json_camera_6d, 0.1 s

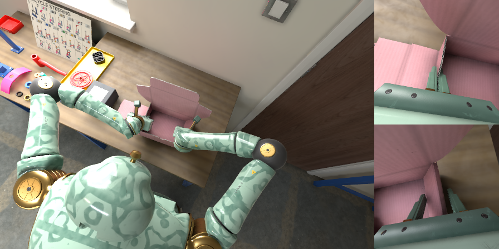R 5 34 875, 6 -12 99, 95 33 -2, 52. L -202 -34 895, 11 -22 97, 94 34 -3, 2. Base. Camera 1641, 10 -37 -93
{"right": {"position": [0.005, 0.034, 0.875], "rotation": [0.321, -0.938, -0.129, 0.945, 0.326, -0.017], "gripper": 0.052}, "left": {"position": [-0.202, -0.034, 0.895], "rotation": [0.322, -0.916, -0.240, 0.940, 0.339, -0.032], "gripper": 0.002}, "base": [0.000, 0.000, 0.000]}

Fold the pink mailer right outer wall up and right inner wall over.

{"right": {"position": [0.010, 0.039, 0.884], "rotation": [0.311, -0.942, -0.129, 0.946, 0.320, -0.055], "gripper": 0.034}, "left": {"position": [-0.202, -0.033, 0.898], "rotation": [0.323, -0.917, -0.235, 0.940, 0.340, -0.036], "gripper": 0.000}, "base": [0.000, 0.000, 0.000]}
